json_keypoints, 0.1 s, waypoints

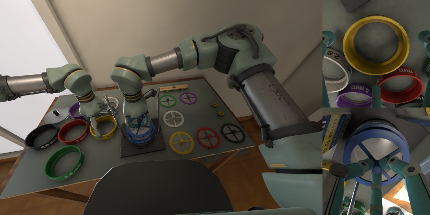R 405 74 122, 0 0 -100, -98 -19 0, 10, tips 0 -13 146, 12 7 146, -11 7 146. L 454 262 81, 0 0 -100, -98 -19 0, 138, tips 0 77 147, 66 -38 147, -66 -38 147. Base. Head -3 47. Camera 106 -2 537, 68 -4 -73, -6 -100 0
{"right": {"points": [405.3, 73.7, 242.1, 419.7, 76.5, 122.1, 390.3, 70.8, 122.1], "thumb": [0.0, -12.5, 146.2], "index": [11.6, 6.6, 146.4], "middle": [-11.1, 6.8, 146.1]}, "left": {"points": [454.6, 261.7, 201.4, 376.9, 247.2, 81.5, 531.8, 276.5, 81.2], "thumb": [0.0, 77.3, 146.7], "index": [66.4, -38.3, 147.0], "middle": [-66.2, -38.2, 146.9]}, "base": [0.0, 0.0, 0.000], "head": [-0.056, 0.816]}

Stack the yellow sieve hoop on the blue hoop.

{"right": {"points": [404.5, 74.8, 230.0, 414.1, 76.6, 110.0, 394.4, 72.8, 110.1], "thumb": [0.0, 2.0, 138.8], "index": [-6.5, -5.1, 134.4], "middle": [6.4, -3.9, 134.6]}, "left": {"points": [454.4, 261.4, 187.2, 377.2, 246.8, 67.2, 531.6, 276.0, 67.2], "thumb": [0.0, 77.7, 146.8], "index": [66.4, -38.5, 147.0], "middle": [-66.4, -37.4, 147.0]}, "base": [-0.1, -0.5, 0.000], "head": [-0.059, 0.816]}
